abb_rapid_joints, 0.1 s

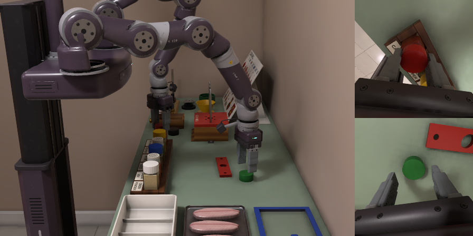R joints -21 103 -27 72 1 32 0, 519 -15 53, -1 0 -100, -35 94 1, 64. L joints 15 52 41 119 0 -31 -148, 225 235 103, -1 0 -100, 73 -68 0, 46. Torso joints 897. Base. Camera 356 -1360 649, -4 95 -31, 100 3 -3
T_ROB_R: MoveAbsJ [-20.6,103.2,-27.1,71.8,0.6,32.5,-0.4], vmax, fine, tool0;
T_ROB_R: g_MoveTo 64.3;
T_ROB_L: MoveAbsJ [15.2,51.5,41.0,118.8,0.2,-31.0,-148.2], vmax, fine, tool0;
T_ROB_L: g_MoveTo 46.3;
Set_torso [896.5];
Set_base [0.0,0.0,0.0];

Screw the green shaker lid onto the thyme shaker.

T_ROB_R: MoveAbsJ [-20.6,106.3,-26.3,67.3,0.6,32.9,-0.3], vmax, fine, tool0;
T_ROB_L: MoveAbsJ [15.2,51.5,40.9,118.8,0.0,-31.0,-148.5], vmax, fine, tool0;
T_ROB_L: g_MoveTo 42.8;
Set_base [0.0,-0.1,0.0];
